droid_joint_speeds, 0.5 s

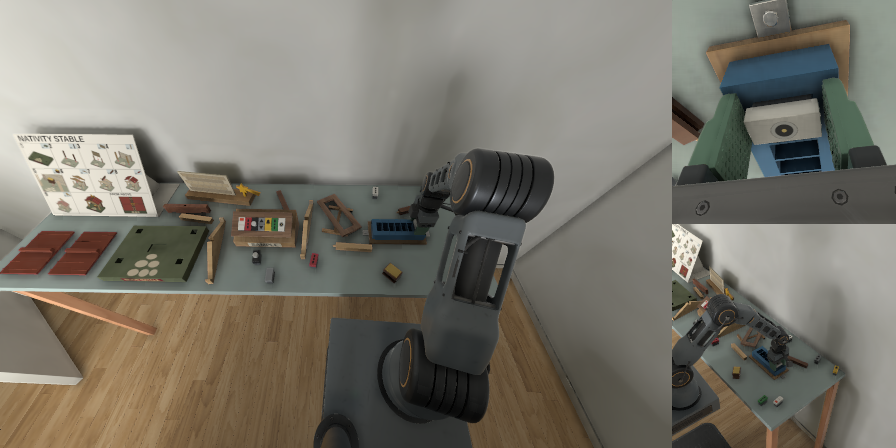R joints 11 36 101 0 43 76, 517 -88 54, -1 0 -100, -100 -5 1, 51. Torso joints 470. Base. Head 4 52. Camera 14 172 690, 61 4 -79, 7 -100 0

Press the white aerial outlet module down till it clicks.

[0.00, -0.10, -0.01, 0.00, 0.11, 0.00, 0.47, 0.001, 0.000, 0.000, 0.000, 0.00, 0.00]
